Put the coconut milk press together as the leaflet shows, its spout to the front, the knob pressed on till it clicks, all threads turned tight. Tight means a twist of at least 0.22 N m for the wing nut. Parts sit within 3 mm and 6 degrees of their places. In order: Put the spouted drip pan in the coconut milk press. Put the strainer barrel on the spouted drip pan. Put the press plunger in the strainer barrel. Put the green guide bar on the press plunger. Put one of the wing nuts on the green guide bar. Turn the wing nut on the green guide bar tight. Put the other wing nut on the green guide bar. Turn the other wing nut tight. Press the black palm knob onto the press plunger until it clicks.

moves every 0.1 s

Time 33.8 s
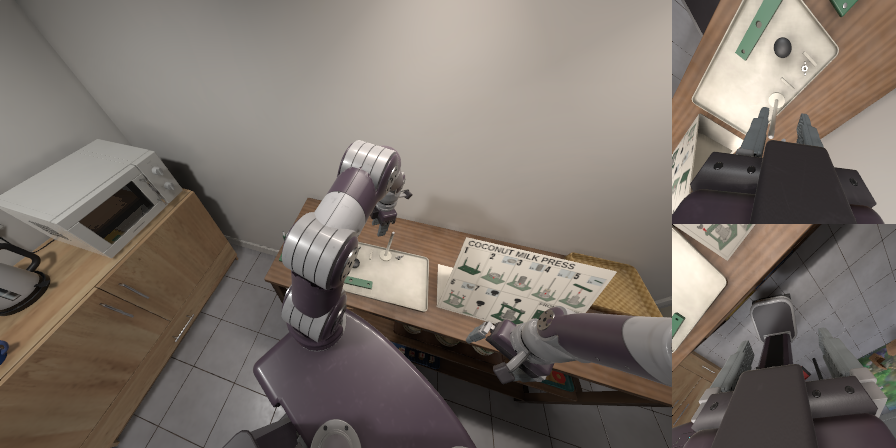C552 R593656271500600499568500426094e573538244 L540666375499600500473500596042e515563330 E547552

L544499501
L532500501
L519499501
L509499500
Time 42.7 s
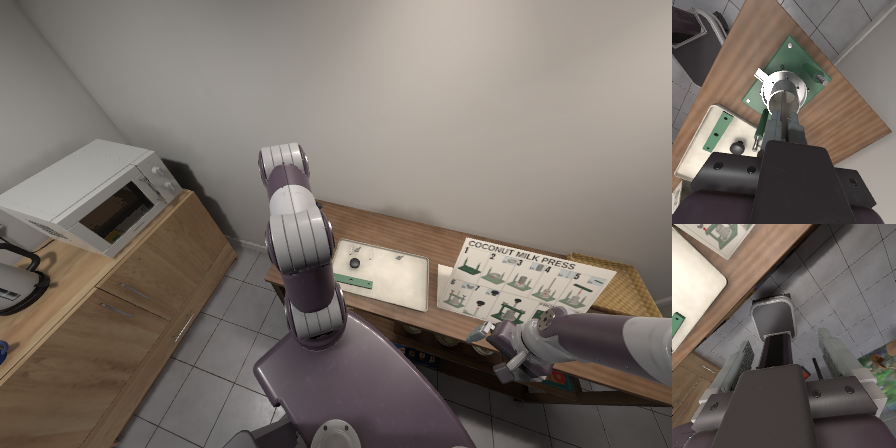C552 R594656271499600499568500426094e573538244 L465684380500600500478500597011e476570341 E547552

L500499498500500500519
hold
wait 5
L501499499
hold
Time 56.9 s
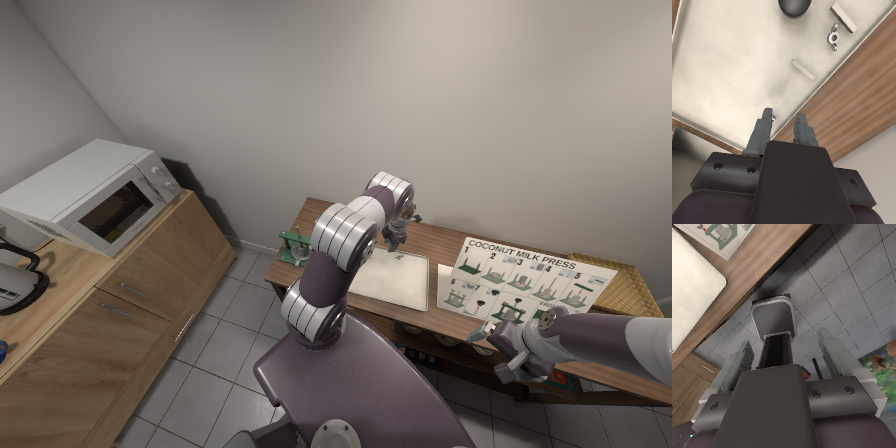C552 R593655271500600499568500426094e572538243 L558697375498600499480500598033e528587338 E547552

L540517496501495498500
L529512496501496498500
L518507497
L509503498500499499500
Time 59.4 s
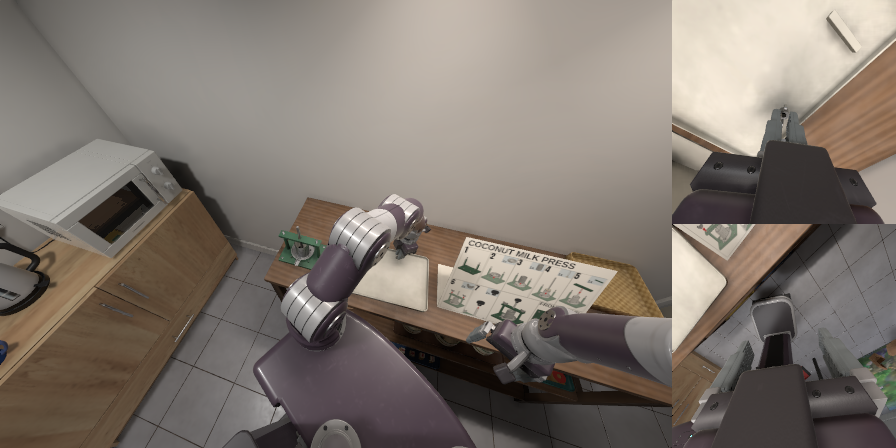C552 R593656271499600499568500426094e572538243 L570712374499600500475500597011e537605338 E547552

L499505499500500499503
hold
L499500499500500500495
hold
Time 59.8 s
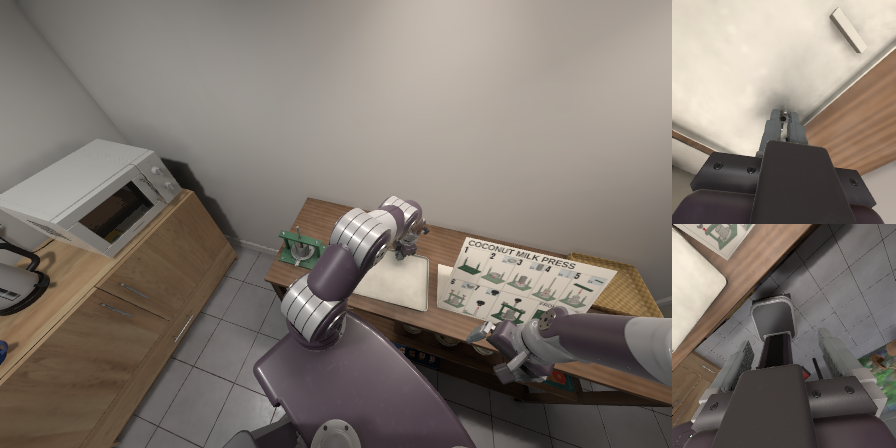C552 R593656271499600499568500426094e573538243 L569714374500600500475500597009e537606338 E547552

L500499499500500500492
hold
hold
hold
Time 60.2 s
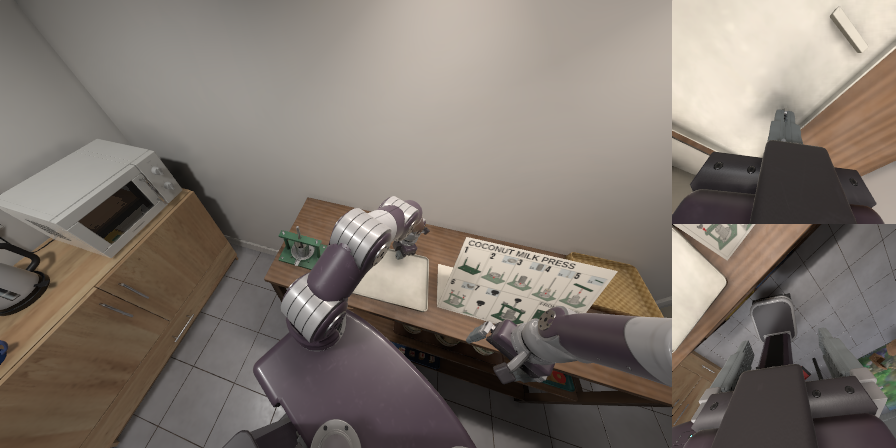C552 R593656271499600499568500426094e573538243 L570714373500600500475500597003e537606338 E547552

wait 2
L500496500
L499492500
L497483500
L493474501500499500500
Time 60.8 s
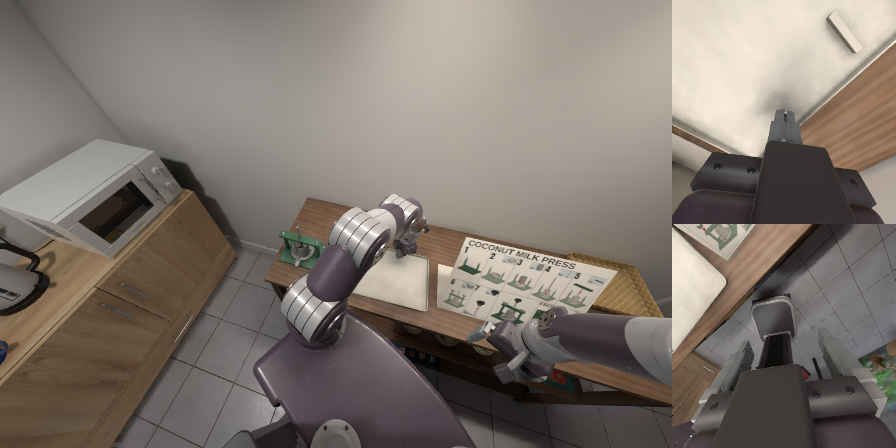C552 R593656271499600499568500426094e572538243 L569710374500600500475500597003e536603338 E547552

L482470505500497500500
L469470510500495500500
L456475514500492501500
L447480517499490501500
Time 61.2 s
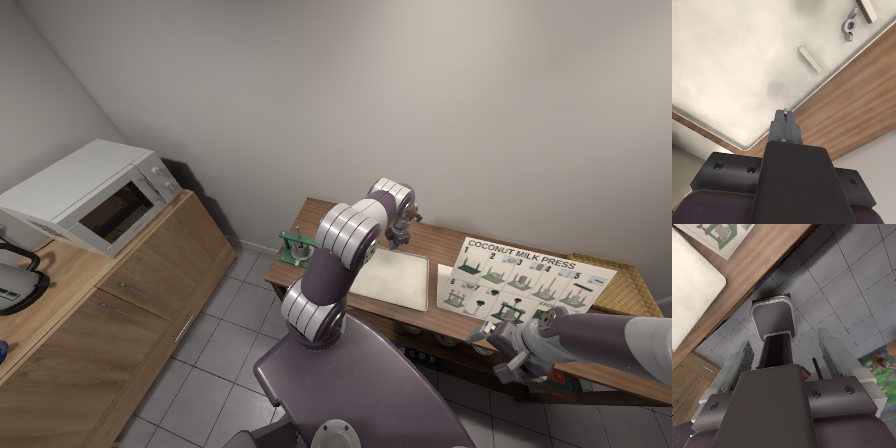C552 R593656271499600499568500426094e573538244 L557699378501600501468500595003e528591339 E547552

L443484519499490501500
L442485519500490501500
L442485519500490501500
L442485519500490501500
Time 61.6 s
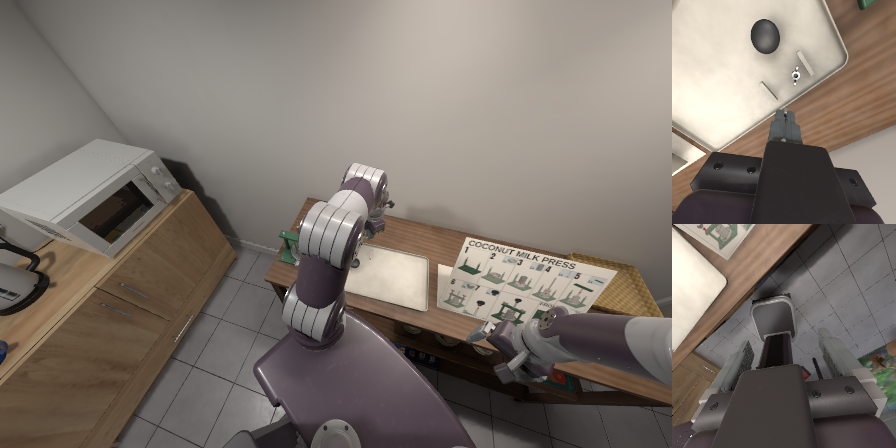C552 R593656271499600499568500426094e573538243 L533692386501600500454501589003e514584343 E547552

L442485519500490501500
L442485518500490502500
L442485518500489502500
L441485516500489501500
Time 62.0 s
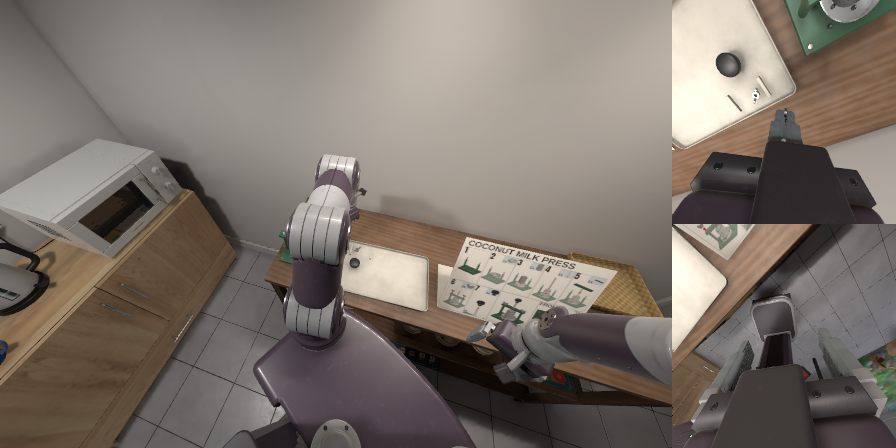C552 R593656271499600499568500426094e573538243 L512687394501600500443500582003e500580346 E547552

L441485512500489501500
L440485508500489501500
L440485501500489501500
L440485494500489501500
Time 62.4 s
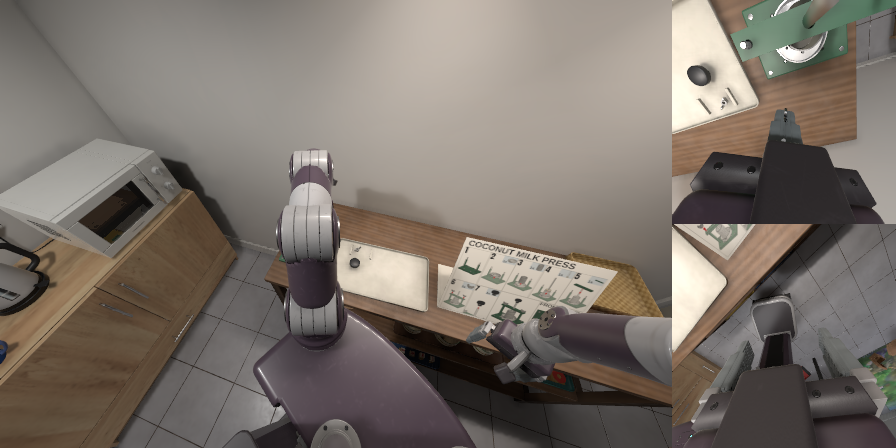C552 R593656271499600499568500426094e573538243 L483680398501600500429501570003e487577346 E547552

Re500500501 L441485487500489501500e471493487
L443485481500490501500
L449487478500491501500
L455489477500492501500
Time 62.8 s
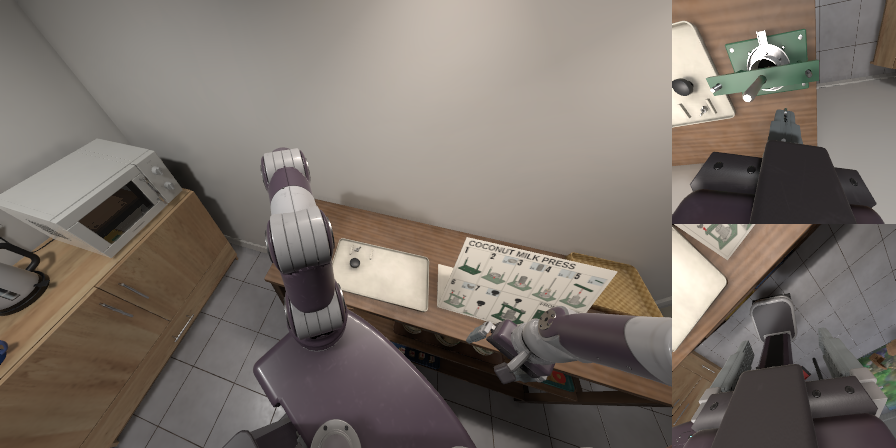C552 R594656271499600499568500426094e573538244 L462675393501600501420500560003e475573340 E547552

L465491480499493501500
L475493484499495501500
L486496490499497501500
L493498495500498500500
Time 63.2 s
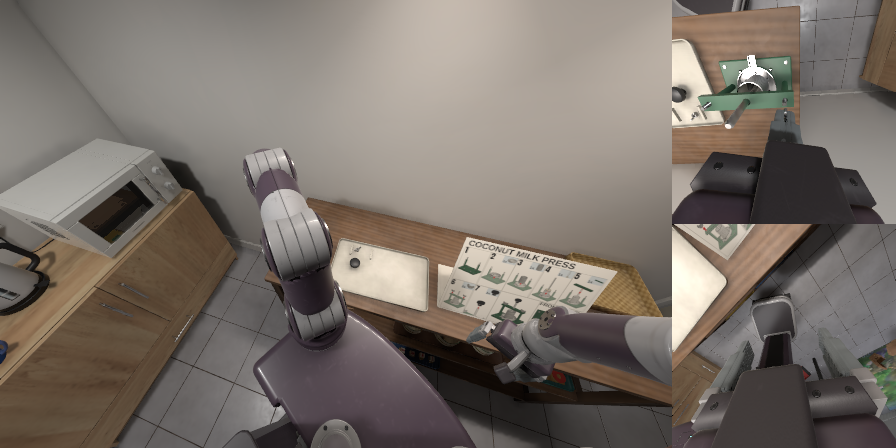C552 R594656271499600499568500426094e574538244 L448672386500600500415500552003e470571337 E547552

hold
hold
hold
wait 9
L501501498
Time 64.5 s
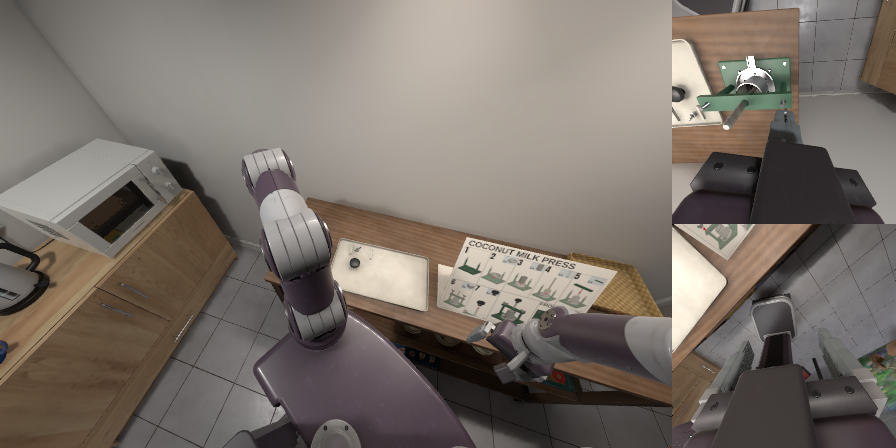C552 R594656271499600499568500426094e573538244 L447672385500600500414500551003e469571336 E547552

L501504498
L501509498
L501513498
L501513497
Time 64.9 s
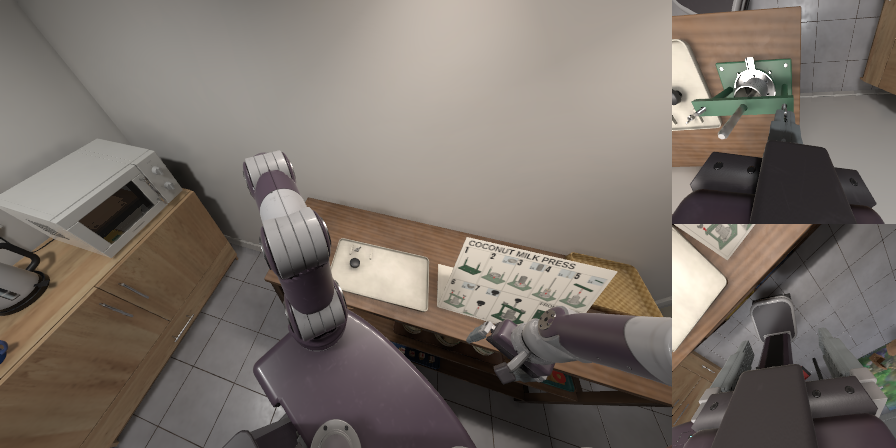C552 R594656271499600499568500426094e573538244 L448676385500600500414500551003e469573338 E547552

L501510498
L501508498
L500507498
L500505499
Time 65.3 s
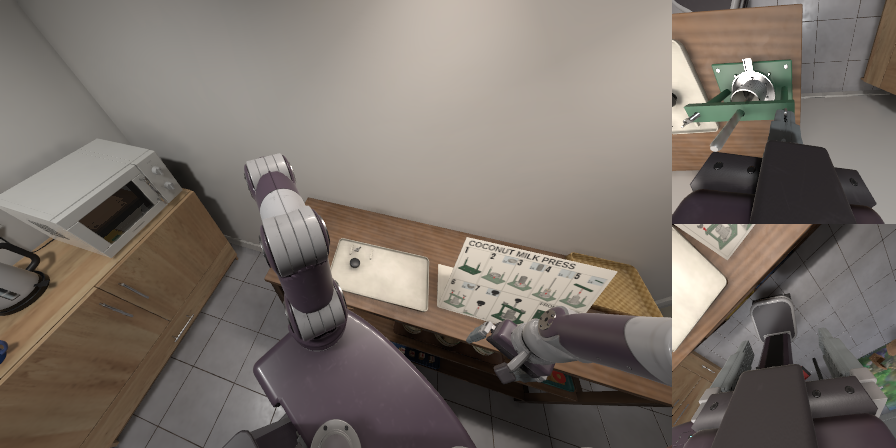C552 R594656271499600499568500426094e573538244 L448681385500600500414500551003e468575339 E547552

L500502499
hold
hold
hold
L501499499500500500525
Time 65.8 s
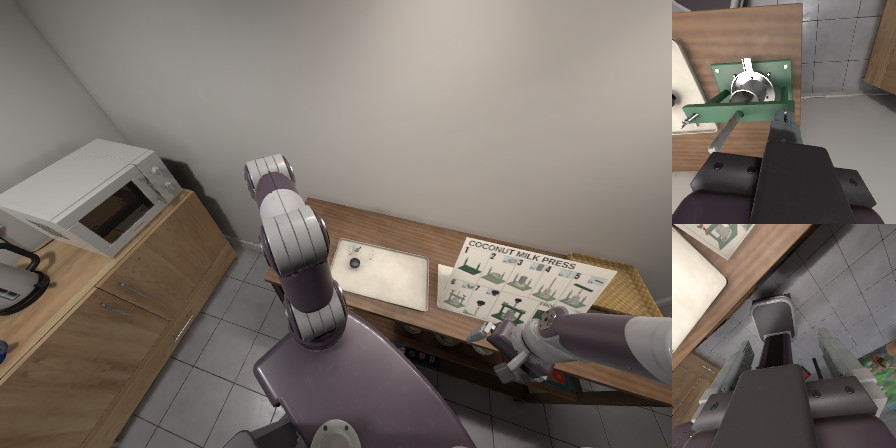C552 R594656271499600499568500426094e573538244 L448681385500600500414500551003e468576339 E547552

hold
L500499499
hold
L500500499
L500501499
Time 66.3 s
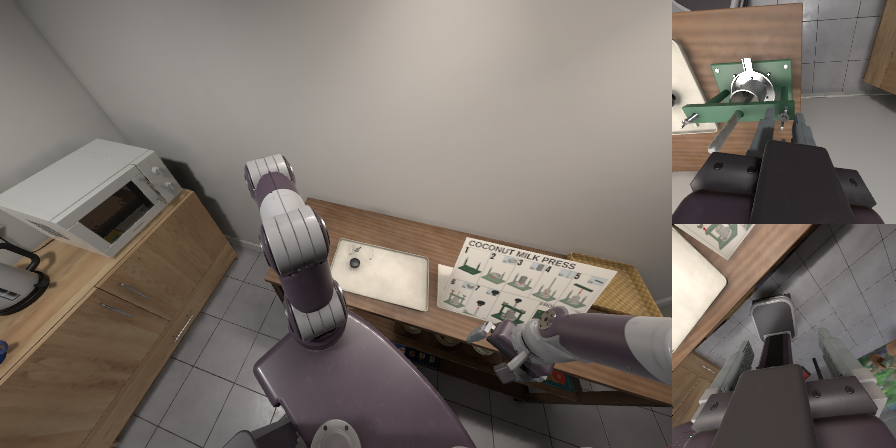C552 R594656271499600499568500426094e573538244 L448681385500600500414500551028e468576339 E547552

L501503499
L501505499
L500505499
L500502500
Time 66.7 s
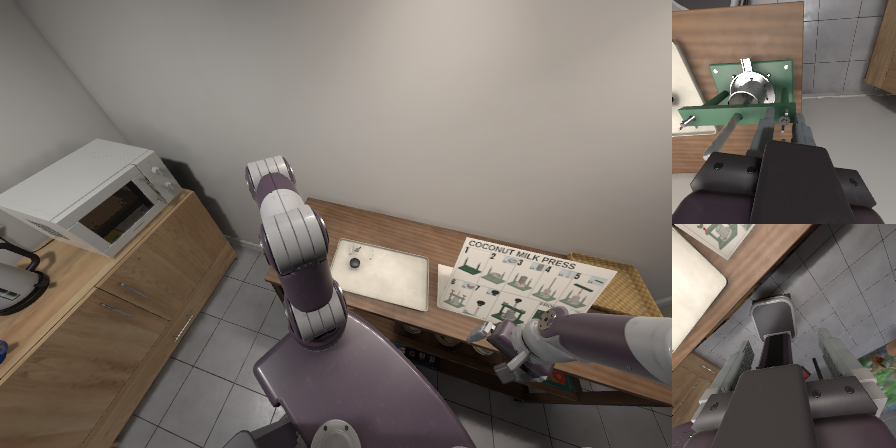C552 R594656271499600499568500426094e573538244 L448684385500600500414500551028e468577340 E547552

L500500499
hold
hold
L500499499500500500472
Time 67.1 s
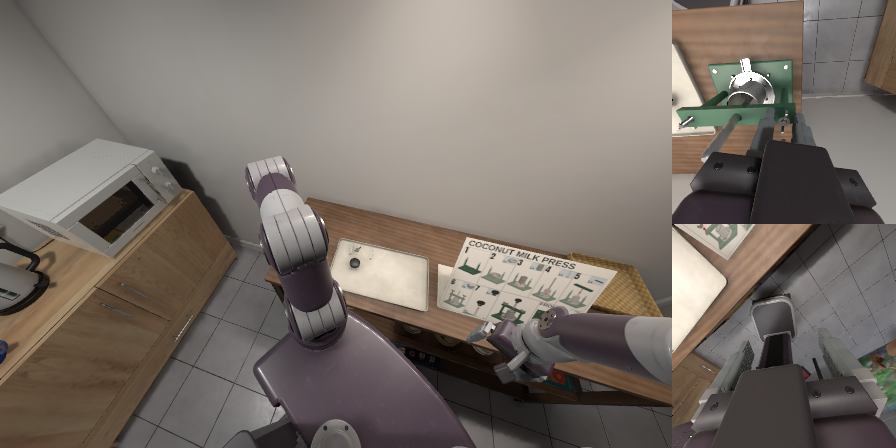C552 R594656271499600499568500426094e573538244 L448684385500600500414500551028e468578340 E547552

hold
hold
L501499499
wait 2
L501499499500523500500
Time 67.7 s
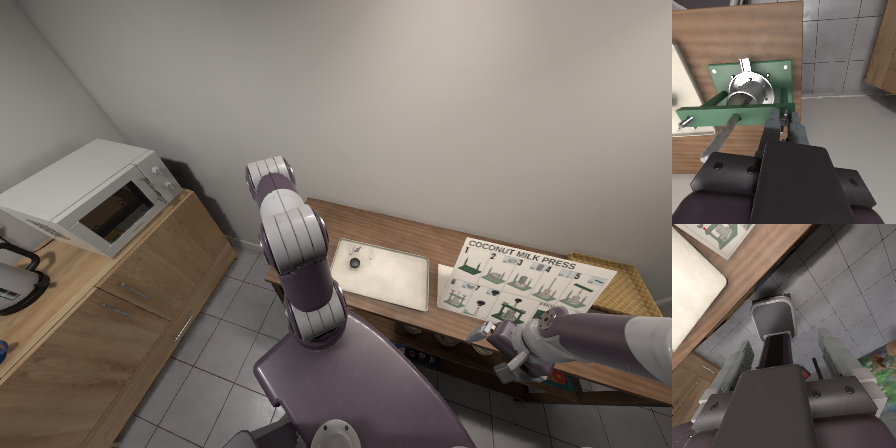C552 R594656271500600499568500426094e574538244 L448684385500600500414500551015e468578340 E547552

L501499499500546500500
L501499499500554500500
L501499499500554500500
L501499499500554500500
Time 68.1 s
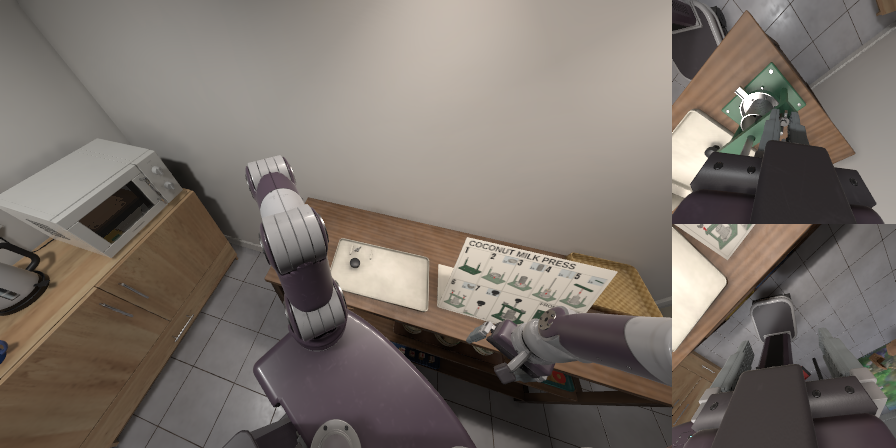C552 R594656271500600499568500426094e574538244 L448684385500600500462500593015e468577340 E547552

L501499499500555500500
L501499499500555499500
Re500500501 L501499498500555499500e500503498
L501499498500555500500
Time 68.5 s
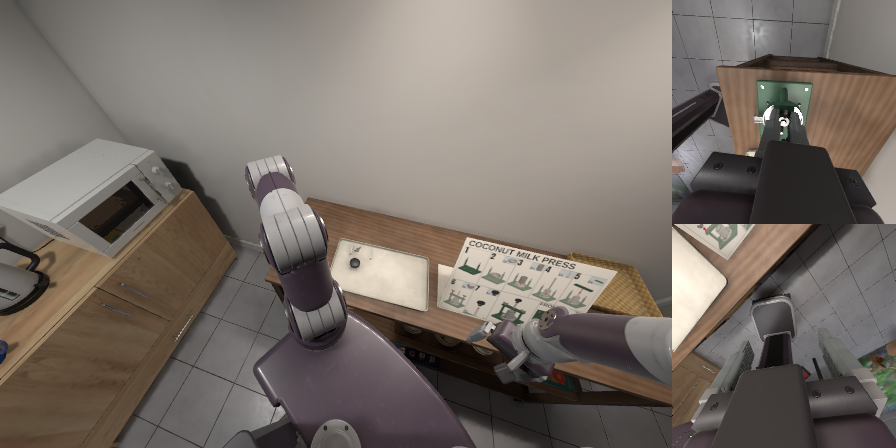C552 R594656271500600499568500426094e574538244 L448684385500600500551500586015e468578340 E547552

L501499498500554500500
L501499498500554499500
L501499498500555499500
L501499498500555500500
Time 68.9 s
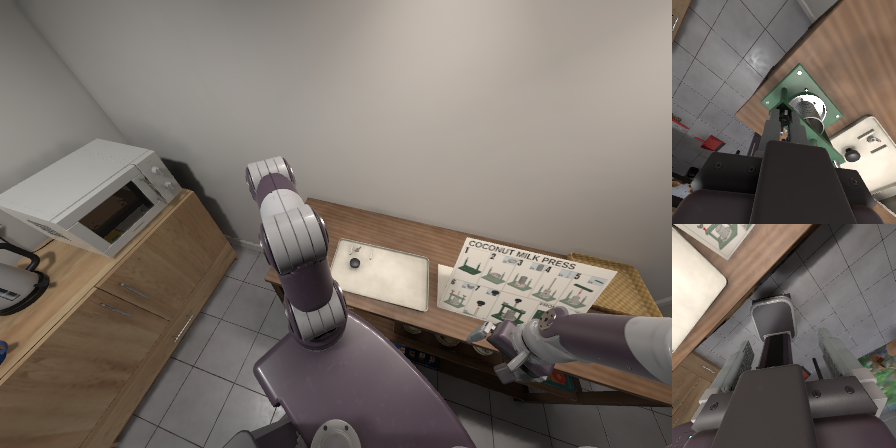C552 R594656271499600499568500426094e574538244 L448684385500600500598500521015e468578340 E547552

L501499498500551500515
L501499498500532500500
L500499498500511500500
hold
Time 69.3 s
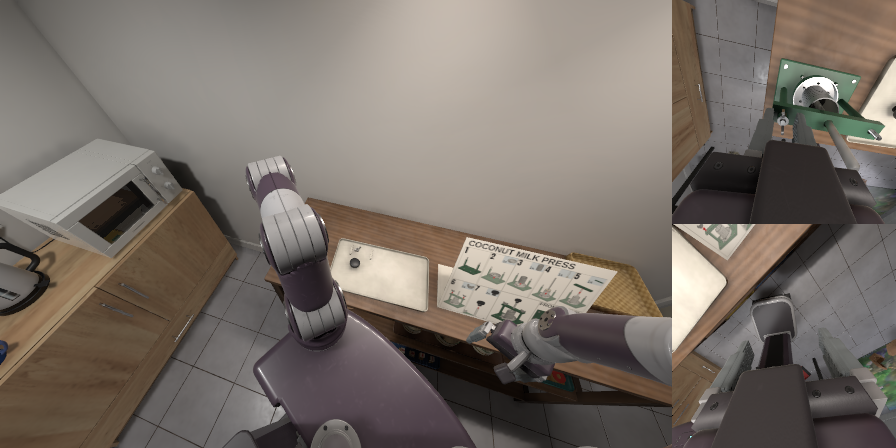C552 R594656271499600499568500426094e573538244 L448684385500600500596500472030e468578340 E547552

L500497499
L500488499
L502479499
L512482496
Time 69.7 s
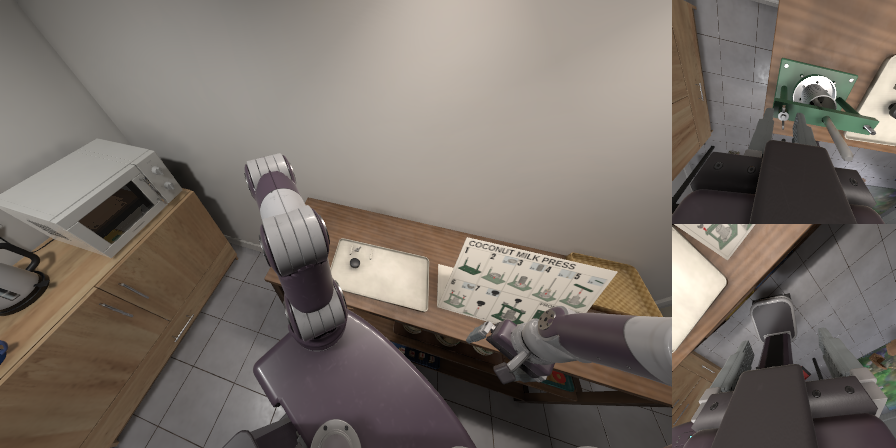C552 R594656271500600499568500426094e574538244 L448681385500600500596500472030e469575338 E547552

L522491492500500500470
L517497494
hold
hold
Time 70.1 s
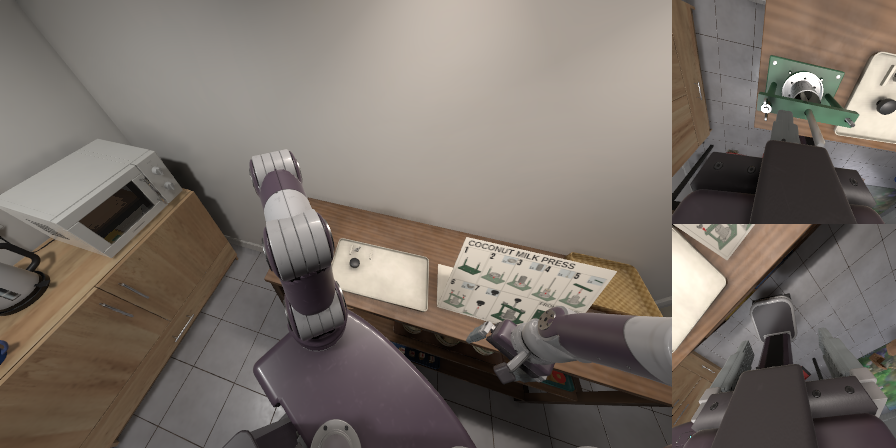C552 R593656271499600499568500426094e573538244 L454678383500600500596501472000e472572337 E547552

L499501499
L500508498
L500514498
L500510499
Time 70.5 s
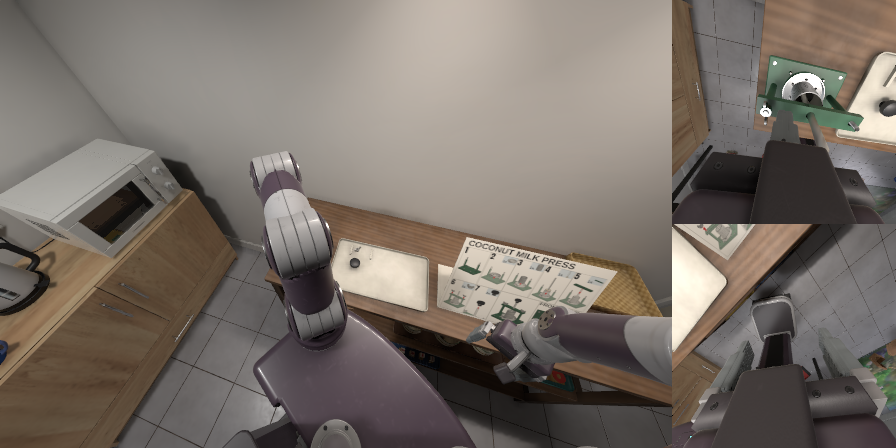C552 R594656271500600499568500426094e574538244 L454680383500600500596500472000e472574338 E547552

hold
hold
hold
L496499491
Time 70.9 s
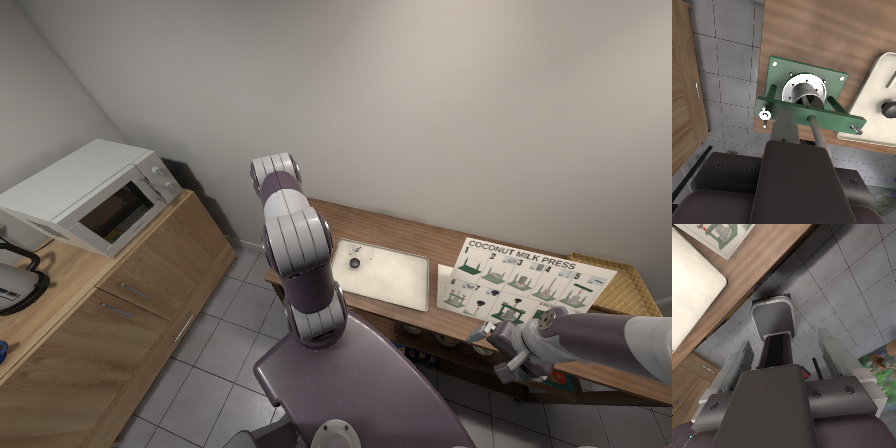C552 R594656271499600499568500426094e573538244 L454682383500600500596500472000e471575339 E547552

L492499484
L490499485
L488499491
L481499499
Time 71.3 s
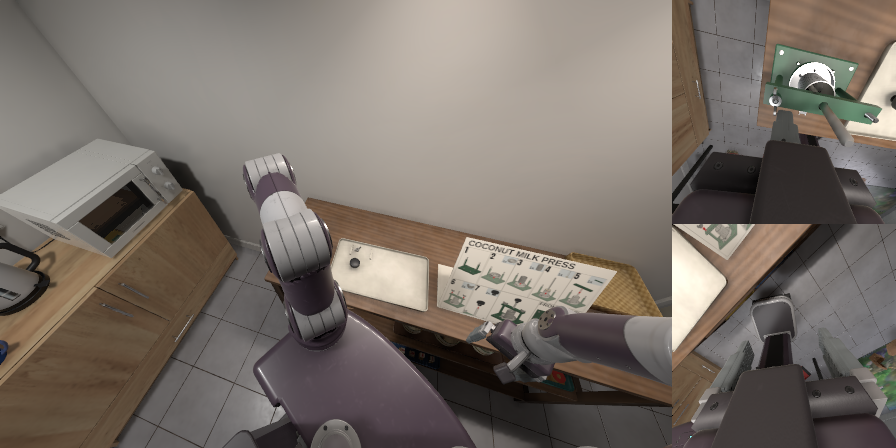C552 R594656271499600499568500426094e573538244 L450682378500600500596500472000e469573336 E547552

L475499505
L479499509500500500500
L489499512
L500499522
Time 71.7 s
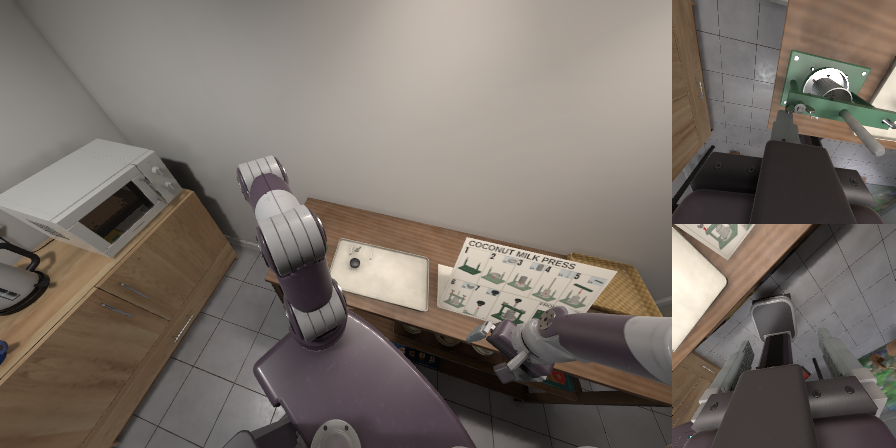C552 R594656271500600499568500426094e574538244 L442682383501600500596499472000e465576339 E547552

L508499531
L512499526
L514500512
L520499499
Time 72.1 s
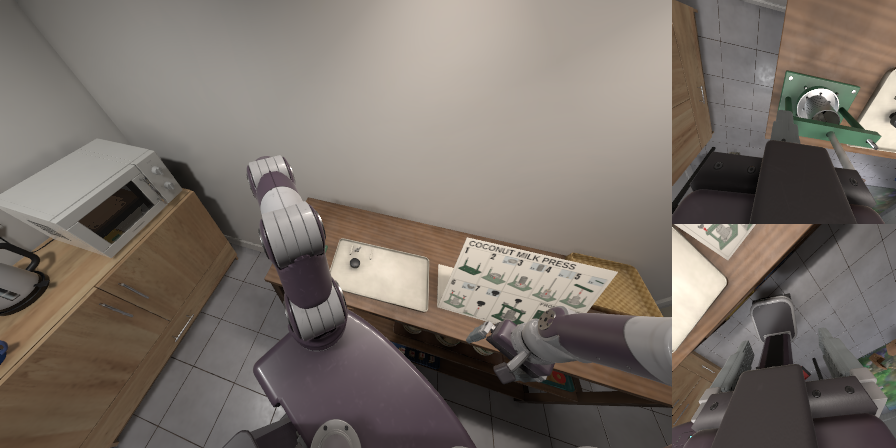C552 R594656271500600499568500426094e574538243 L446683391500600499596500472000e467580343 E547552

L526498492
Re500500501 L521498488e512495493
L512499485
L500500476
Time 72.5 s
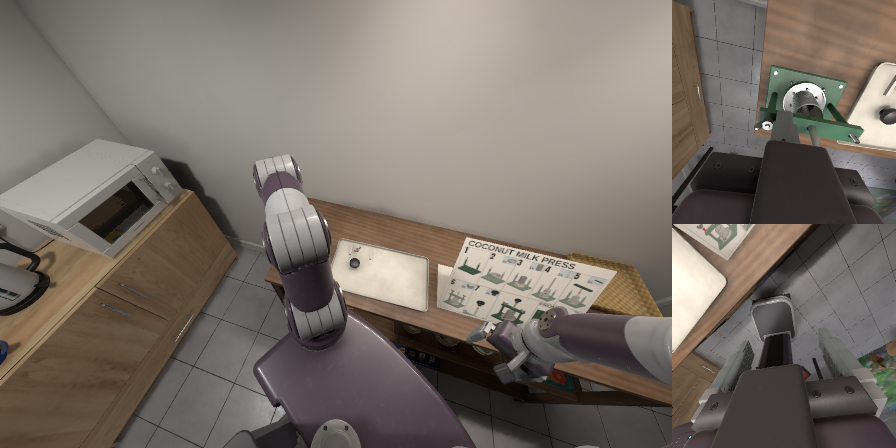C552 R594656271499600499568500426094e573538244 L454683387500600500596500472000e471577341 E547552

L492500468
L489500472
L487498485
L480499497
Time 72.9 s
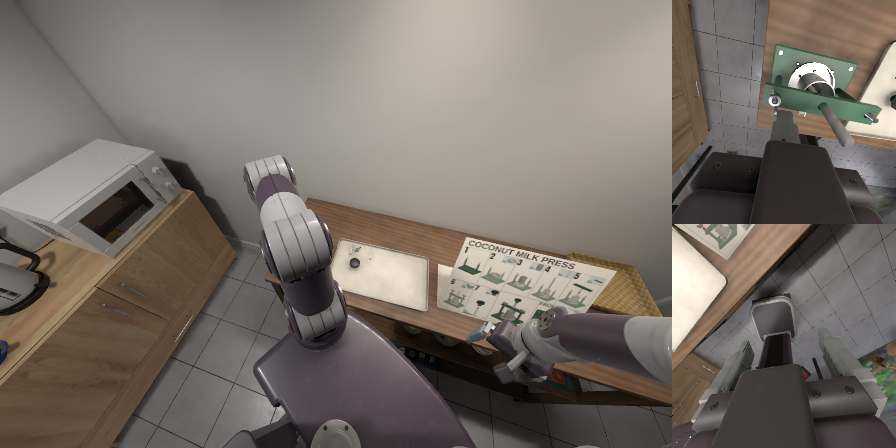C552 R594656271499600499568500426094e574538244 L449683379501600500596500472000e469574336 E547552

L474500505
L479500509
L489499513
L500499522
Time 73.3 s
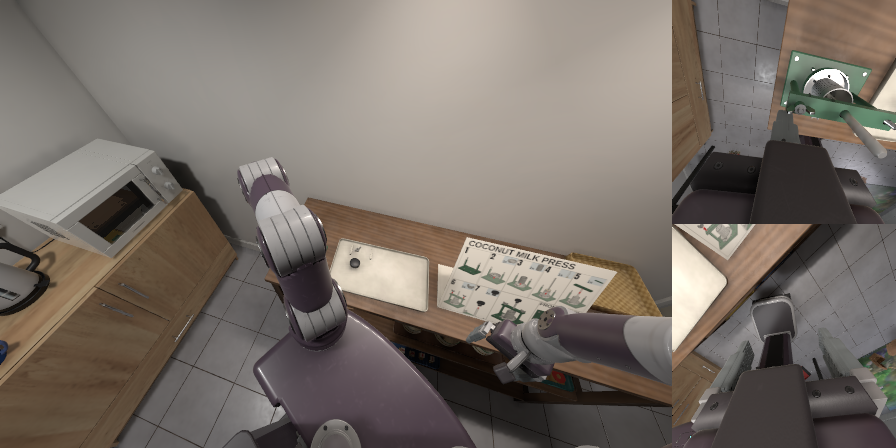C552 R594656271500600499568500426094e574538244 L442683383501600500596499472000e465577338 E547552

L508499530
L512499525
L514499513
L520499500
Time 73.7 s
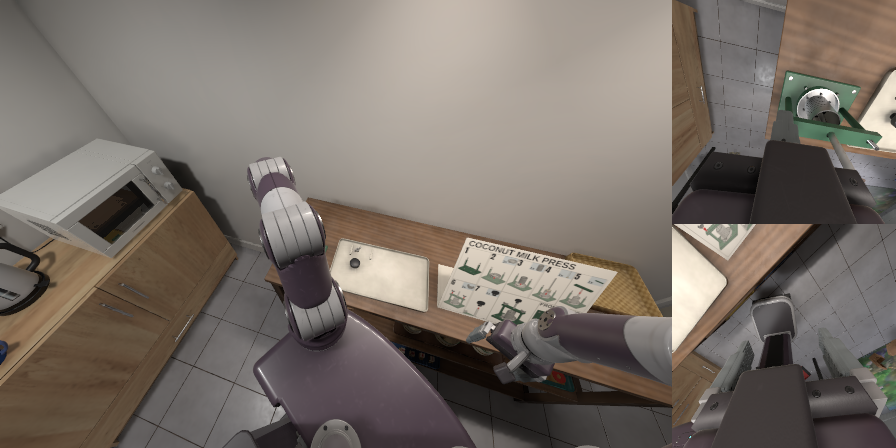C552 R594656271500600499568500426094e574538243 L446683391500600499596500472000e467581343 E547552

L526498492
L522499488
L512499485
L500499476
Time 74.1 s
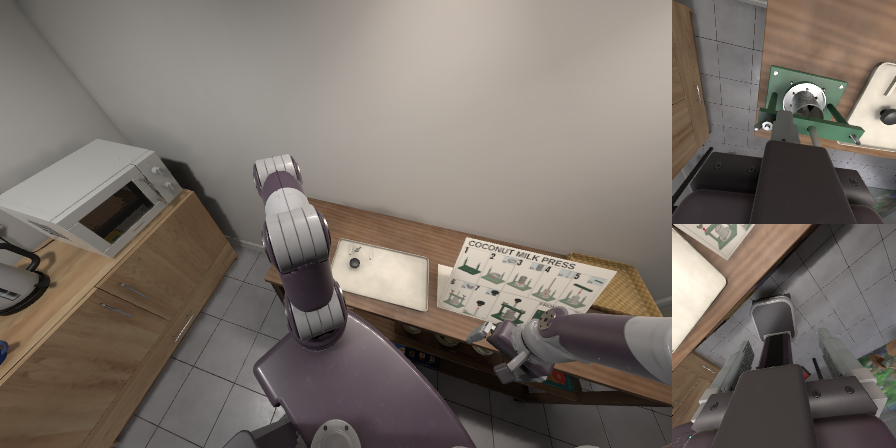C552 R594656271499600499568500426094e573538244 L454683387500600500596500472000e471577341 E547552

L492500468
L489500472
L487498485
L480498498
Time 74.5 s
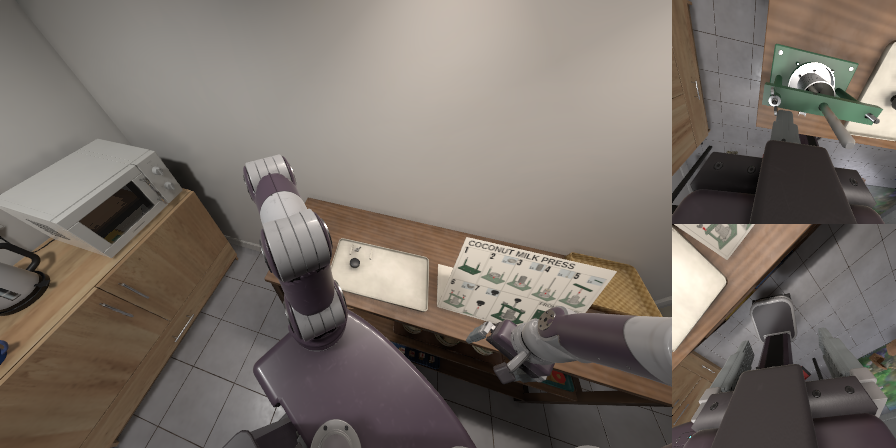C552 R594656271499600499568500426094e573538244 L449683378501600500596499472000e469574337 E547552

L474499506
L479500510
L489500512
L500499522
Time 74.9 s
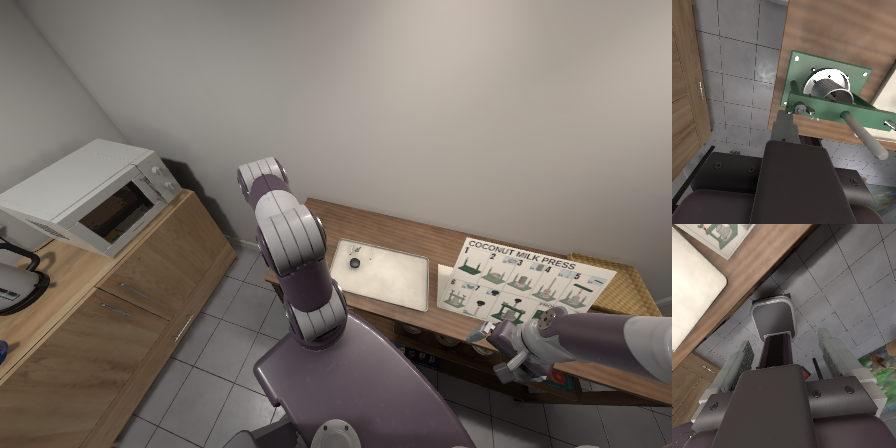C552 R594656271500600499568500426094e574538244 L442684382501600500596499472000e465577339 E547552

L508498530
L512498526
L514500512
L520500500
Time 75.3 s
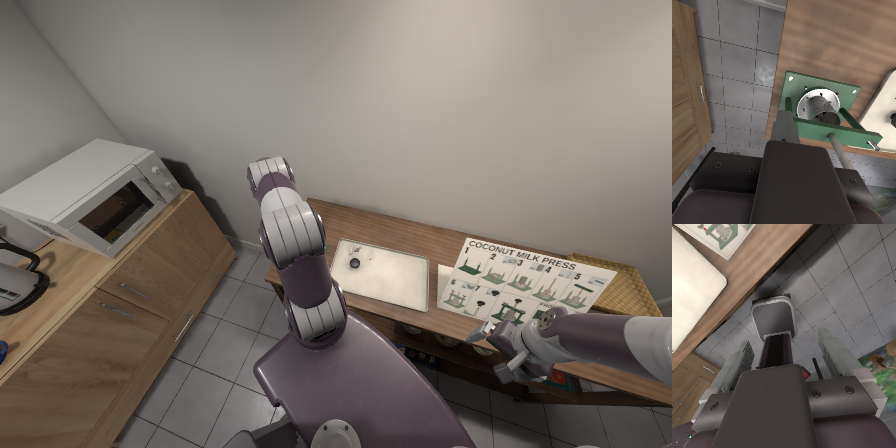C552 R594656271500600499568500426094e574538243 L447684391500600500596500472000e467581343 E547552

L526499492
L521498488
L511499485
L500499476e500494486
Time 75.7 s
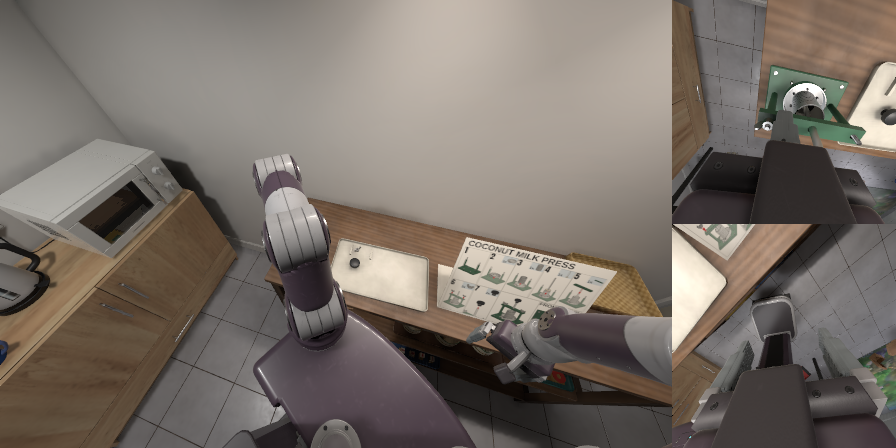C552 R594656271499600499568500426094e573538244 L454683387500600500596500472000e471577341 E547552

L492499468
L489499472
L487498486
L481499498
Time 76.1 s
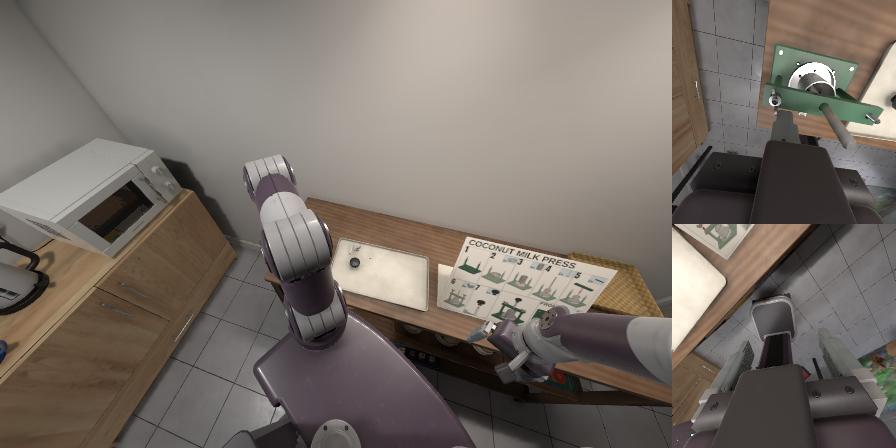C552 R594655271499600499568500426094e573538244 L449683379501600500596500472000e469574336 E547552

L475500506
L479500510
L488499513
L500499522
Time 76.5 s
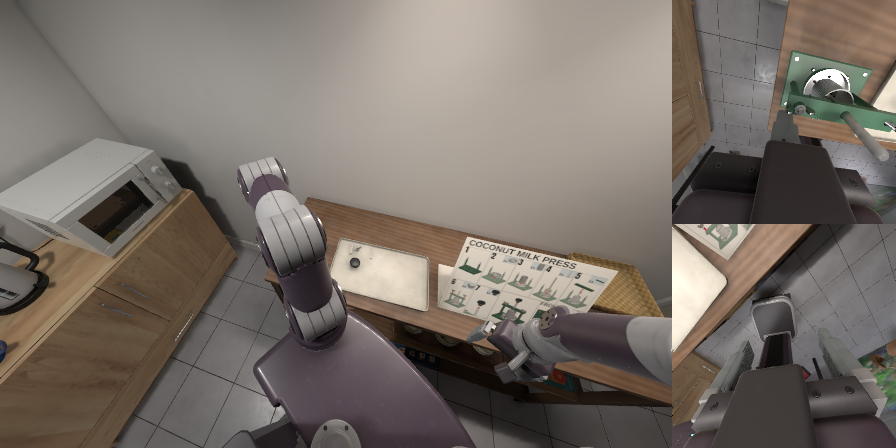C552 R594655271500600499568500426094e573538243 L442683383501600500596499472000e465577338 E547552

L508499530
L511499525
L512500513
L508499504
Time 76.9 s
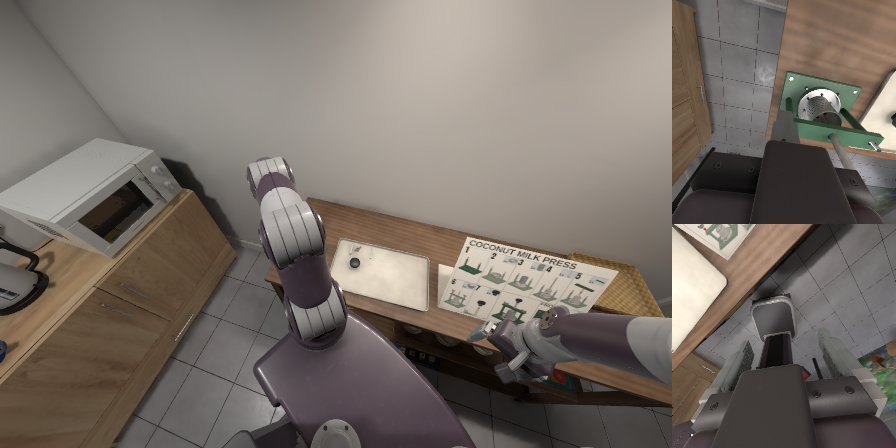C552 R594655271500600499568500426094e573538243 L446683392500600499596500472000e467581343 E547552

hold
hold
hold
L500491498
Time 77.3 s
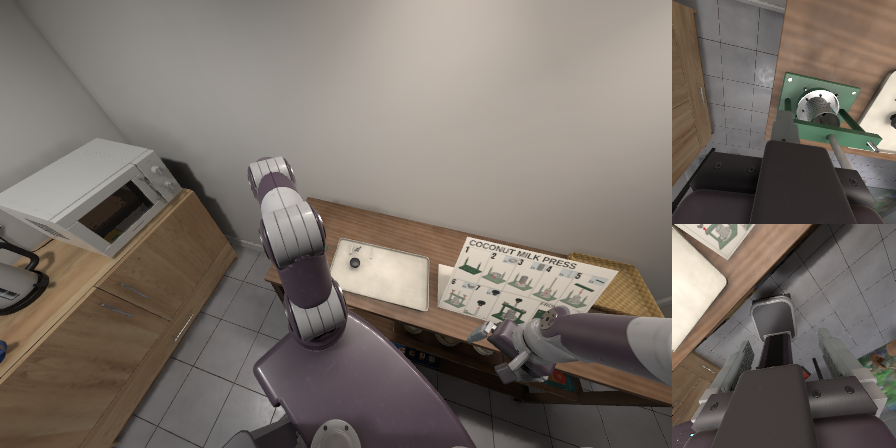C552 R594655271500600499568500426094e573538243 L447683392500600500596500472000e467580344 E547552

L501484496500500500530
L503486485
L506493475500500500535
L504497480
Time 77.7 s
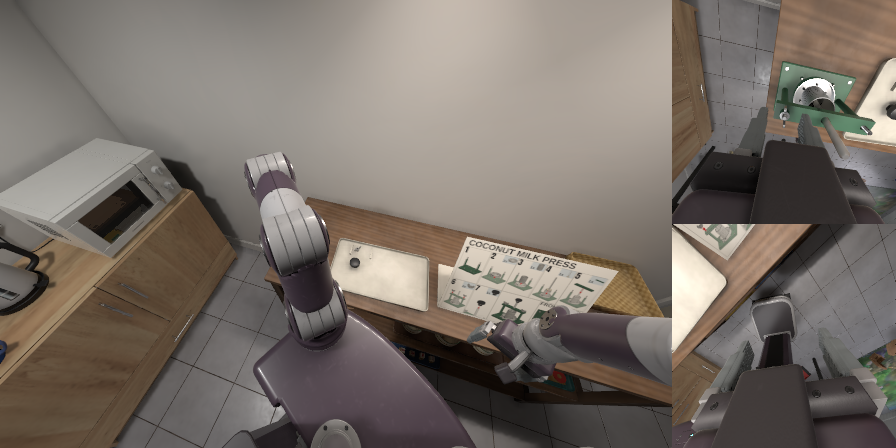C552 R594655271499600499568500426094e573538243 L448678386500600500596500472045e468575339 E547552

L501500492
L500508499
L500516500
L501515499
